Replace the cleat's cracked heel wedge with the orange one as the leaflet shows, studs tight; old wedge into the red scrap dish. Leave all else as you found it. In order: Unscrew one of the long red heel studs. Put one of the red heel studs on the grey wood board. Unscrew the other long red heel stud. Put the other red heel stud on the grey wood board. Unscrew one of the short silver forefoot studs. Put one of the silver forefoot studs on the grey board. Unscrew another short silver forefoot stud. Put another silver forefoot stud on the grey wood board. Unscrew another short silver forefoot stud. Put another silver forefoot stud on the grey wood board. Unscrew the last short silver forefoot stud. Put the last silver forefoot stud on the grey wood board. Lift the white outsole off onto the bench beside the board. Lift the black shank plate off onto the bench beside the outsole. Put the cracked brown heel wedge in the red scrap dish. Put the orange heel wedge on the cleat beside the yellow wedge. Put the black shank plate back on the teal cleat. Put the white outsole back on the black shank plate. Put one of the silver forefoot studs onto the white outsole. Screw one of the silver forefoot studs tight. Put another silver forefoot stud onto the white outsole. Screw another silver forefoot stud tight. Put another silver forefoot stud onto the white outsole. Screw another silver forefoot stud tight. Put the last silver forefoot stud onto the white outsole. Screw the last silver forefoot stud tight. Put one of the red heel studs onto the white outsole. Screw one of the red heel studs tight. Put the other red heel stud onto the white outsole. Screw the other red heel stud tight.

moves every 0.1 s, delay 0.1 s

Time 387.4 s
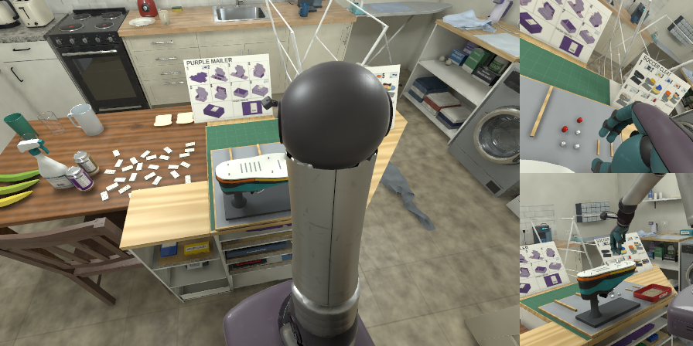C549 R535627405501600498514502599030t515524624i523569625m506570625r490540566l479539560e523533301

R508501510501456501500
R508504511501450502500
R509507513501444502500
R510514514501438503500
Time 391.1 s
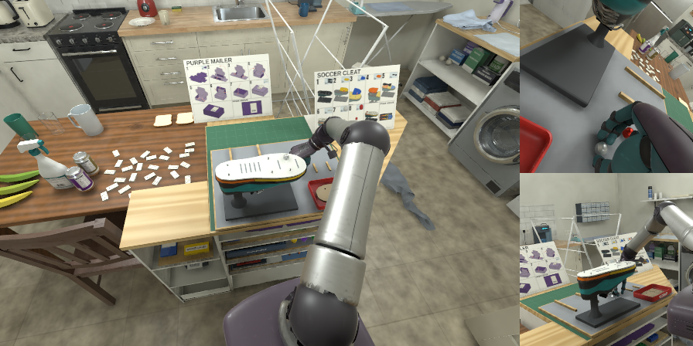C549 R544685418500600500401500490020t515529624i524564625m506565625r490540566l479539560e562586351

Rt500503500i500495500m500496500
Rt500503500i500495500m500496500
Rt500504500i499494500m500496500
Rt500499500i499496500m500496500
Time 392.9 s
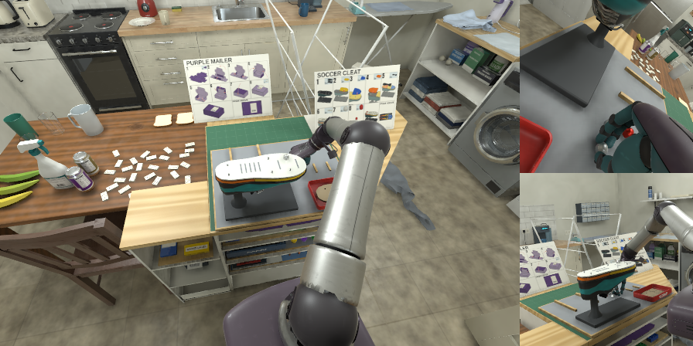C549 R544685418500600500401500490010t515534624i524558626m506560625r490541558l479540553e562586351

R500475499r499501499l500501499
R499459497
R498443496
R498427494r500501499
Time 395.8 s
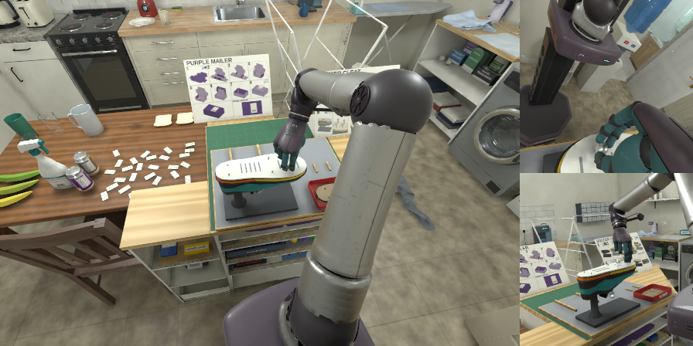C549 R529631378500600500453500412010t515534624i524558626m506560625r490542556l478542551e549546324

R501504500
hold
hold
R499500498
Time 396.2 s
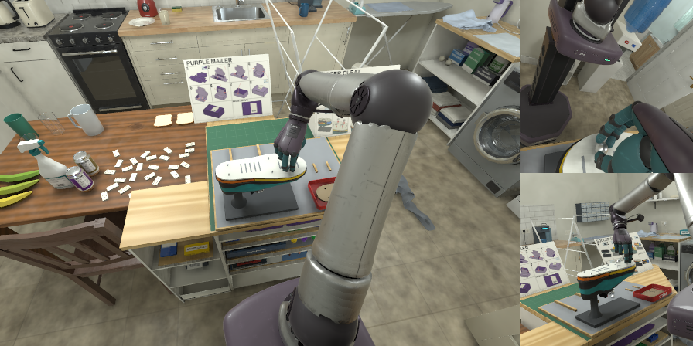C549 R529633378500600500453500412010t515534624i524558626m506560625r490542556l478542551e549546325

R500500497
hold
R502500498
R502500499t502510498r500501500
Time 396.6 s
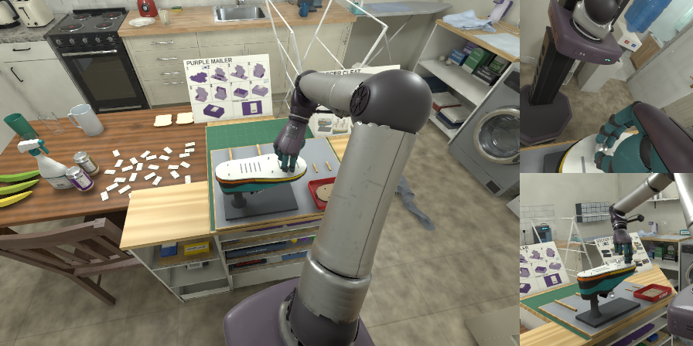C549 R529633378500600500453500412010t515534624i524558626m506560625r490542556l478542551e549546325

R502500500
hold
R500500500
hold
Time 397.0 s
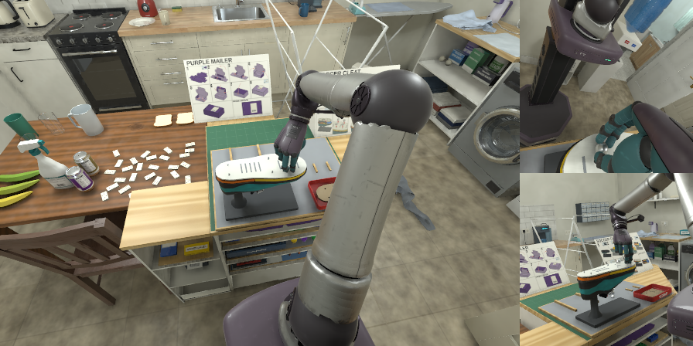C549 R529633378500600500453500412010t515534624i524557625m506560625r490543556l478542551e550546325

hold
R500500499
hold
R501501499
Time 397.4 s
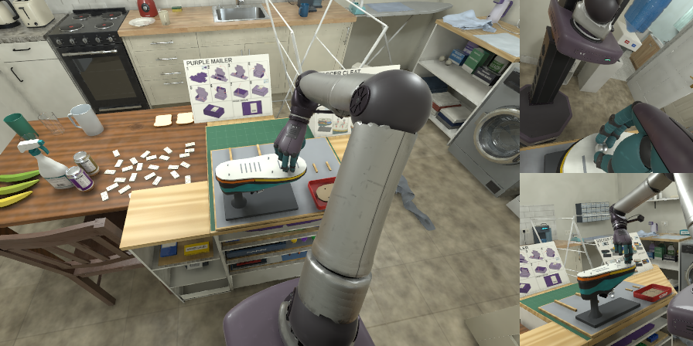C549 R529633378500600500453500412010t516534624i524557625m506560625r490543556l478542551e549546325

R501501499500501501500
R501501499500505501500
R500501498500514500500
R500501498500531500500
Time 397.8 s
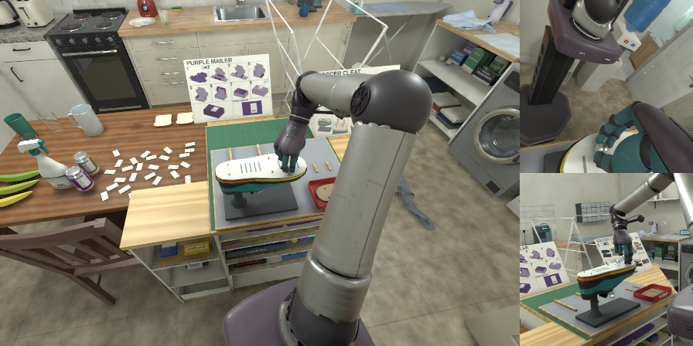C549 R529634378500600500452500412010t516534624i524557626m506560625r490543556l478542551e550546325

R500501498500549500500
R500500497500562500500
R500500498500568500500
R499500498500570500500
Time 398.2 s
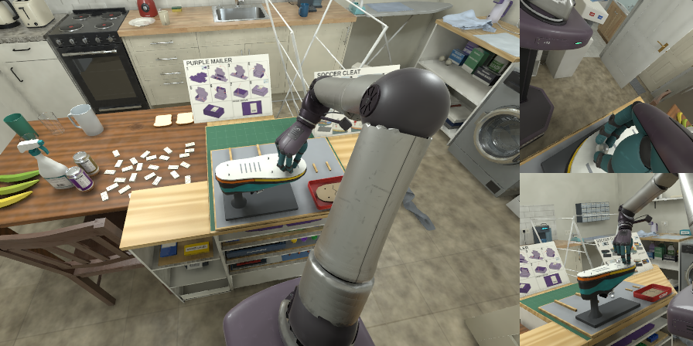C549 R529634378500600500419500442009t516534625i524556625m506560625r490543556l478542551e551543319

R499500498501571501500t501510496i499497498m500494498
R499500498501571500500
R500500498501571500500
R500499499500571500500
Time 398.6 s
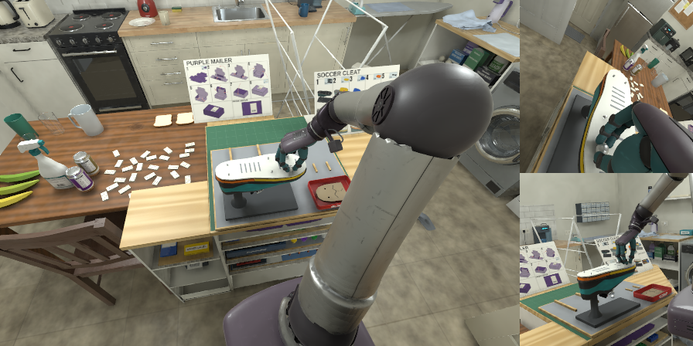C549 R528634378500600500401500517010t516533624i524556624m506560625r490543556l478542551e547535304

R499499499501569500500
R500499499501559500500
R500499498501548500500
R500500498501539500500
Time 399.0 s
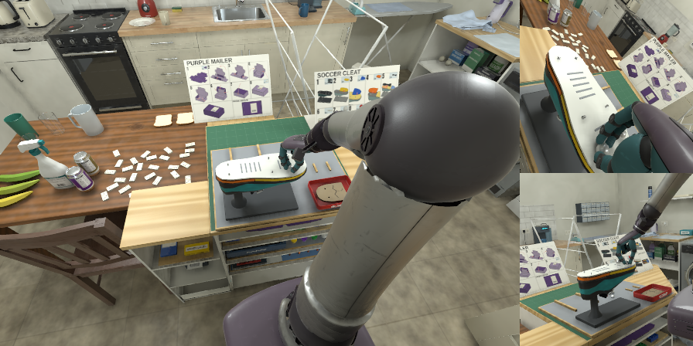C549 R528634378500600499441501581009t516534624i524556624m506560625r490543556l478542551e537529288

R500500499500535499500
R499500499500531499500
R499499499501527499500t500509498i499496500
R499499499501524500500
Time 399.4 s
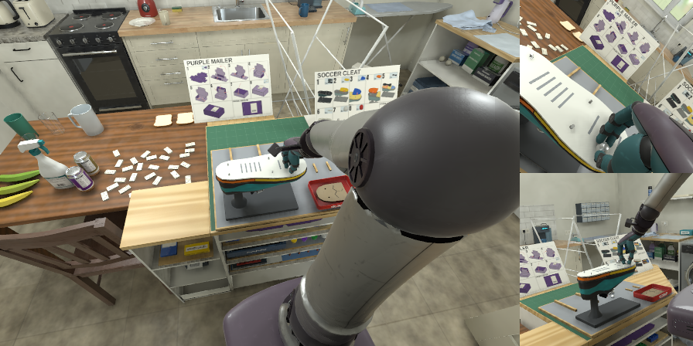C549 R528634378500600499480501598009t516535623i524557625m506561625r490543556l478542551e533528282

R500499499501523500500e491500496
R500500499500522500500m499492497
R500500499500523499500
R500500500499527499500
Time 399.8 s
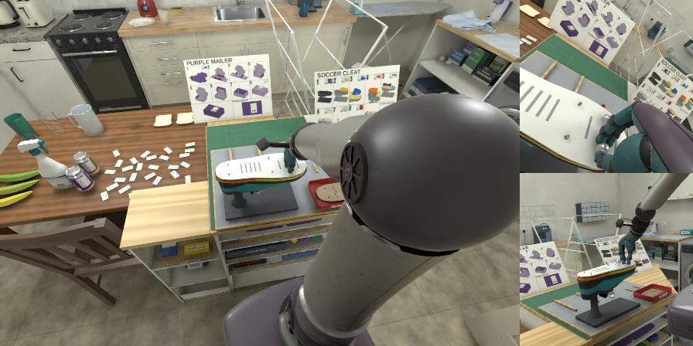C549 R528634378499600500506500600009t515535624i524557626m506561625r490543556l478542551e531528280

R501500500499531499500e488501506
R501500500500535499500
R501500500500539498500
R501500501500548498500
